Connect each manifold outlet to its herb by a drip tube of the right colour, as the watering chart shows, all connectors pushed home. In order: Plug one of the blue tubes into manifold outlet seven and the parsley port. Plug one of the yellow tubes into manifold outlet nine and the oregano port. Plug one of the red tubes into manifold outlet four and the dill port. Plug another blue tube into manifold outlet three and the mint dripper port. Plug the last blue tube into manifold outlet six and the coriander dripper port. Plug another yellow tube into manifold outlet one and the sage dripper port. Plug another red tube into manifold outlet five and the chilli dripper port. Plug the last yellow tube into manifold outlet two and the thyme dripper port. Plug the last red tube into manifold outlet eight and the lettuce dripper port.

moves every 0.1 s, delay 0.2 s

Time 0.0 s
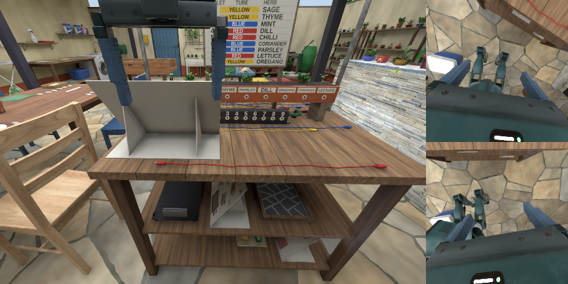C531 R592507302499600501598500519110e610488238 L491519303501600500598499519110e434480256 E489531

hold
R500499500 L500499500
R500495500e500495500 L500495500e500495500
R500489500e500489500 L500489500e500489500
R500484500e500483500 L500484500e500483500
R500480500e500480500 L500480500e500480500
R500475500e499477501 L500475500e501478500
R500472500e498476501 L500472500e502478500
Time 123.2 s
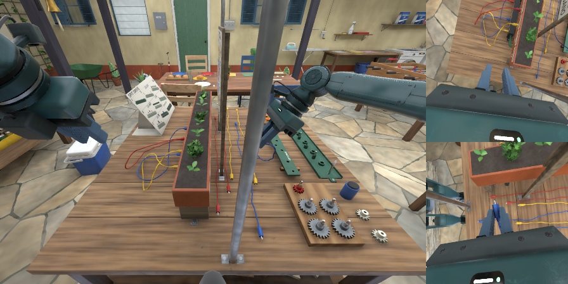C536 R538573349444583501497497600013e610529288 L449546311500586550600500500025e380520261 E500535

R509436510503532510500e513476475
R508436509504530510500e510478476
R507434508507527511500e508480477
R505433508510524512500e506480478
R504433507513522512500e504481480
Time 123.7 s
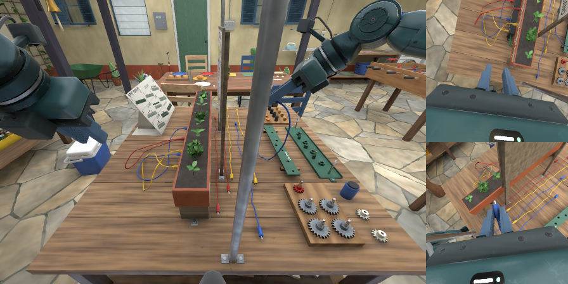C536 R543539354441571539553497585013e618517275 L449546311500586550600500500025e380520261 E500535

R504432507514521512500e501480481
R504432506514520513500e498479483
R504433506514519512500e494477484
R504436505514518511500e491477486
R504441504513517511500e489478488
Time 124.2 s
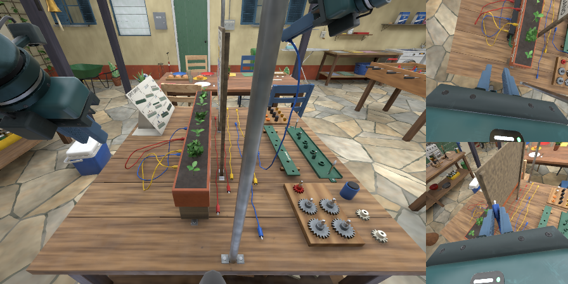C536 R545504357450545574581496558013e619506264 L449546311500586550600500500025e380520261 E500535

R504450503511514509500e490481491
R503458503510510507500e491485494
R503466502509507505500e493489496
R501472501508505503500e494492497
R501475501508504502500e495494498
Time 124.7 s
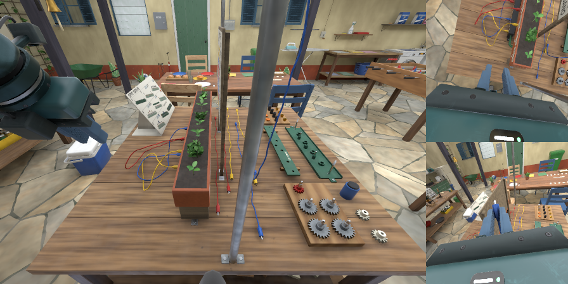C536 R547477359465521591593500536013e614496259 L449546311500586550600500500025e380520261 E500535

R501476501508503502500e496497501
R501475500507503503500e497500504
R501474500507503503500
R501473501508504503500
R500469501510503503500
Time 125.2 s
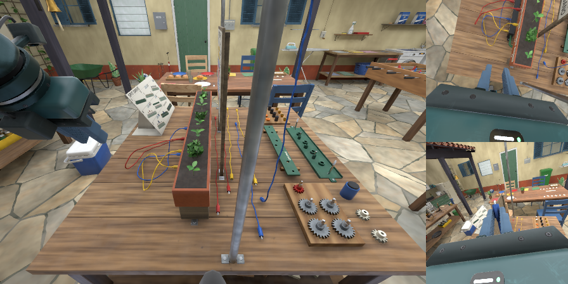C536 R547463359470507595595500530013e612493259 L449546311500586550600500500025e380520261 E500535

R500461500513502504500
R501454500515502504500e491493502
R501451500515501504500e489491502
R500452499515500504500e489493504
R500463499512500503500e491496505
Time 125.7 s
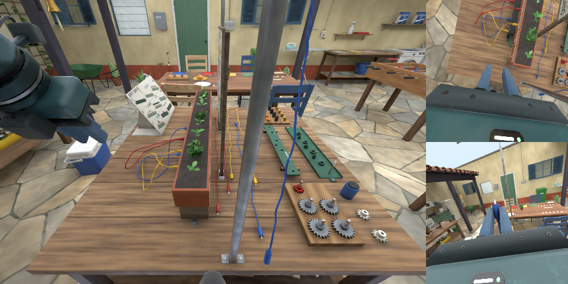C536 R548444359475485596597500525013e608490260 L449546311500586550600500500025e380520261 E500535

R501476500508501502500e493498504
R500487500504500501500e497499502
R500495499502500501500e499500501
hold
R501501500
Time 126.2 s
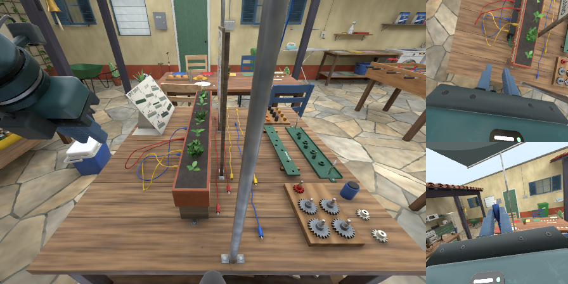C536 R548429359476469592597500525013e603488262 L449546311500586550600500500025e380520261 E500535

hold
hold
B498502498
B495505494
B491509488
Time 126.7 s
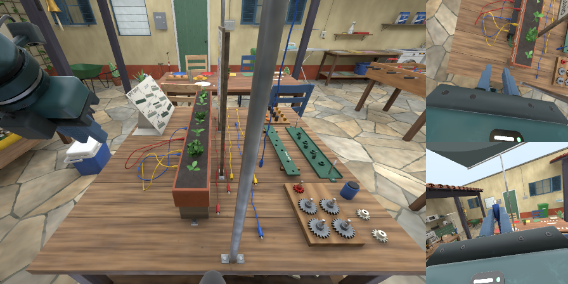C536 R548429358476469592597500525013e604488262 L449546311500586550600500500025e380520261 E500535

B488512481
B484517475
B480521470
B476525465
B474528460
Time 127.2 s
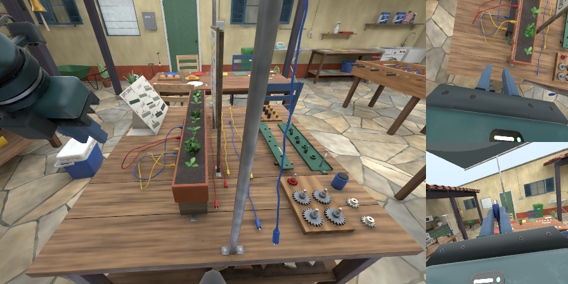C536 R548430359476469592597501525013e604488264 L449546311500586550600500500025e381520261 E500535

B471531456
B469534452
B466537449
B465539446
B464540444
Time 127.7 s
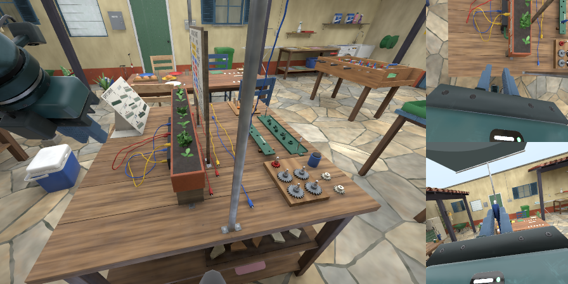C536 R548429359476469592597501525013e604488266 L449546311500586550600500500025e381520261 E500535

B463541442
B462542441
B462542441
B462542441
B463541443
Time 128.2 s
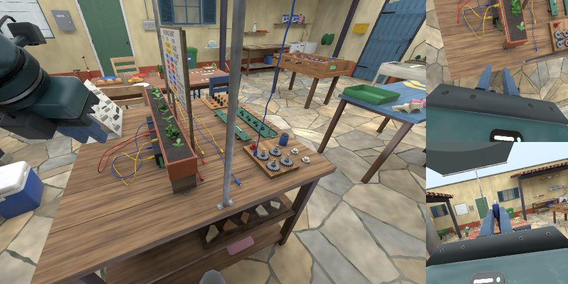C536 R548429358476469592597501525013e605488266 L449546311500586550600500500025e381520261 E500535

B464540445
B465538447
B467536449
B470533453
B472530457
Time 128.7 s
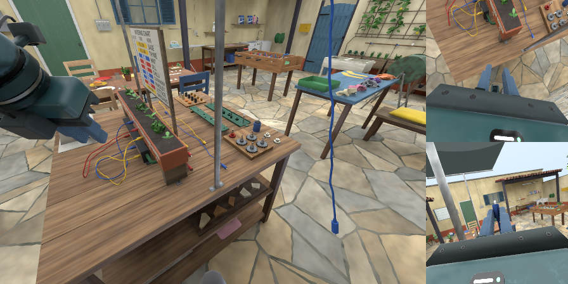C536 R548429358476469592597500525013e605488266 L449546311500586550600500500025e381520261 E500535

B475527462
B478524466
B481520472
B485516477
B489511483
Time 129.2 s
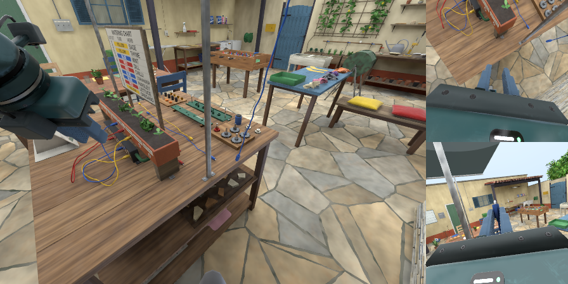C536 R548429358476469592597500525013e604488265 L449546311500586550600500500025e381520261 E500535

B493507489
hold
hold
hold
hold
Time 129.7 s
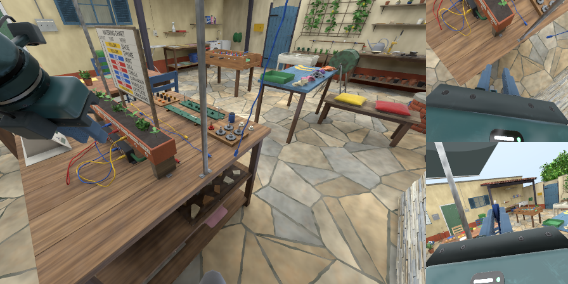C536 R548429358476469592597500525013e604488262 L449546311500586550600500500025e380520262 E500535

hold
hold
hold
hold
hold
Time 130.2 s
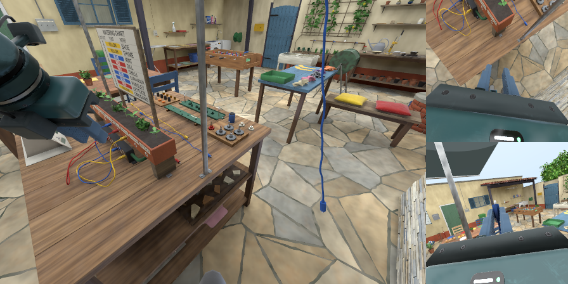C536 R548429358476469592597500525013e604488262 L449546311500586550600500500025e380520261 E500535

hold
L504505502498498499515
L508510505495494498500
L515519509491490496500
L521526512487486494500
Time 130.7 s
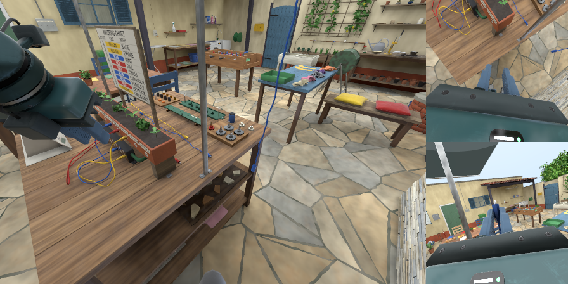C536 R548429358476469592597500525013e604488262 L450547311500587549600499502030e381519262 E500535

L528533515483482492500
L532537517481479492500
L534539518480478491500e531504537
L534539518480478491500e530509534
L534538518480478490500e530515532
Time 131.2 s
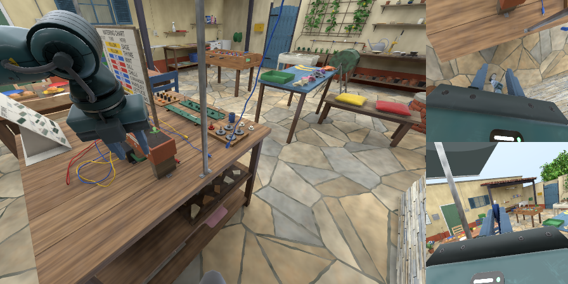C536 R548429358476469592597501525013e604488262 L463562319500597522594492533040e392518278 E500535

L535538518480478490500e530519530
L536536518482478489500
L538535518484478487500
L540533519486478485500
L542531520489479482500
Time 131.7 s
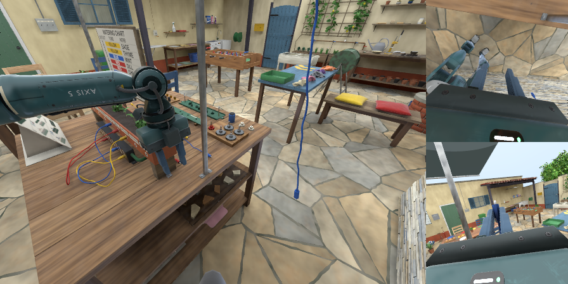C536 R548429358476469592597501525013e603488262 L481582328516598490572496569040e407526294 E500535

L544529521492479480500
L544527521494478478500
L544526522495477478500
L544526523495477478500
L544526523494478478500e513537501
